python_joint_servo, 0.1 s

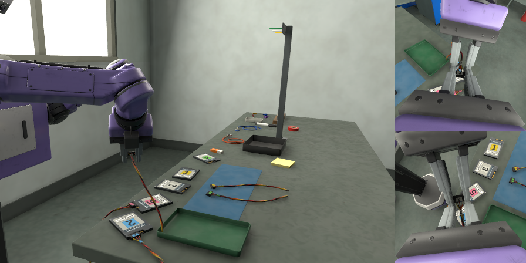R joints 122 14 56 62 12 -100 124, 548 -13 167, -27 46 -85, 86 51 0, 23. L joints 129 42 63 110 109 35 -10, 535 9 181, 40 -68 -62, -86 -50 0, 23. Torso joints 545. Camera 915 -652 409, -28 93 -24, 95 30 3
right.servo_j([2.133, 0.239, 0.982, 1.074, 0.210, -1.741, 2.159])
right.gripper.move(0.023)
left.servo_j([2.249, 0.741, 1.095, 1.925, 1.895, 0.607, -0.180])
left.gripper.move(0.023)
torso.move(0.545)

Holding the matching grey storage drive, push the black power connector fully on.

right.gripper.move(0.000)
left.gripper.move(0.063)
